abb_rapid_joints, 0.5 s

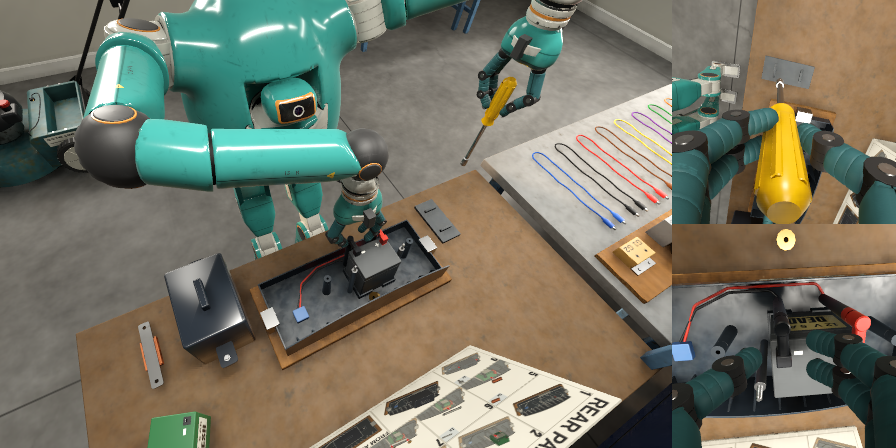R joints 105 37 -85 95 103 -77 -13, 429 8 170, 0 7 -100, 0 100 7, 31, tips 0 -25 145, 12 24 147, -12 24 147. L joints 109 87 -72 103 -64 106 54, 390 318 365, 0 0 -100, 99 16 0, 13, tips 0 16 145, 12 -12 145, -12 -16 145. Torso joints 485. Base. Camera 706 -221 742, -47 30 -83, 47 88 6
T_ROB_R: MoveAbsJ [105.3,37.2,-85.2,94.7,103.0,-76.6,-12.6], vmax, fine, tool0;
T_ROB_R: g_MoveTo 31.2;
T_ROB_R: Set_thumb [0.0,-24.5,145.4];
T_ROB_R: Set_index [11.5,23.7,146.8];
T_ROB_R: Set_middle [-11.5,23.8,146.6];
T_ROB_L: MoveAbsJ [109.4,86.6,-72.0,103.2,-64.2,106.0,54.1], vmax, fine, tool0;
T_ROB_L: g_MoveTo 13.1;
T_ROB_L: Set_thumb [0.0,16.1,144.9];
T_ROB_L: Set_index [11.5,-12.0,144.7];
T_ROB_L: Set_middle [-11.5,-16.3,145.4];
Set_torso [485.1];
Set_base [0.0,0.0,0.0];

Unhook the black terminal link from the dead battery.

T_ROB_R: MoveAbsJ [103.1,36.2,-86.3,95.0,100.5,-74.8,-11.9], vmax, fine, tool0;
T_ROB_R: g_MoveTo 20.5;
T_ROB_R: Set_thumb [0.0,-18.3,145.0];
T_ROB_R: Set_index [11.5,17.3,146.4];
T_ROB_R: Set_middle [-11.5,17.4,146.2];
T_ROB_L: g_MoveTo 0.0;
T_ROB_L: Set_thumb [0.0,-4.1,135.8];
T_ROB_L: Set_index [11.5,0.7,138.9];
T_ROB_L: Set_middle [-11.5,4.6,135.5];
